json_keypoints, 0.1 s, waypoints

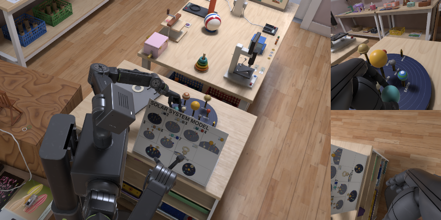R 270 -84 458, -30 83 -47, 54 -26 -80, 81, tips 13 -10 103, 18 89 104, 3 90 105, -11 90 102, -24 88 86. L 344 526 116, 22 -43 -87, -89 -46 0, 15, tips 12 -20 105, 12 -59 106, 6 -38 53, -9 -36 47, -19 -35 43. Base. Camera 207 -700 1444, 5 67 -74, 99 4 10
{"right": {"points": [306.3, -183.9, 514.8, 243.0, -71.5, 498.1, 297.7, -97.5, 417.9], "thumb": [12.5, -10.4, 103.3], "index": [17.7, 89.1, 104.2], "middle": [3.3, 89.7, 105.3], "ring": [-10.5, 90.0, 102.1], "little": [-23.6, 87.9, 85.7]}, "left": {"points": [317.5, 577.8, 220.4, 328.1, 517.8, 115.6, 359.6, 533.9, 115.5], "thumb": [12.3, -20.4, 104.6], "index": [12.3, -58.7, 105.6], "middle": [5.7, -37.9, 52.7], "ring": [-8.7, -36.3, 47.0], "little": [-18.6, -35.2, 42.7]}, "base": [0.0, 0.0, 0.000]}

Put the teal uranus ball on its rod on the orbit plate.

{"right": {"points": [304.8, -183.2, 516.0, 242.3, -70.6, 497.9, 297.6, -97.6, 418.3], "thumb": [12.5, -10.3, 103.3], "index": [17.8, 89.0, 104.3], "middle": [3.3, 89.6, 105.3], "ring": [-10.6, 89.9, 102.2], "little": [-23.7, 87.8, 85.8]}, "left": {"points": [322.2, 571.1, 182.2, 338.9, 514.5, 77.2, 357.5, 523.6, 77.3], "thumb": [13.2, -31.2, 102.4], "index": [13.7, -47.9, 103.3], "middle": [5.7, -38.1, 53.3], "ring": [-8.8, -36.4, 46.9], "little": [-18.3, -35.3, 42.6]}, "base": [0.0, 0.0, -0.001]}
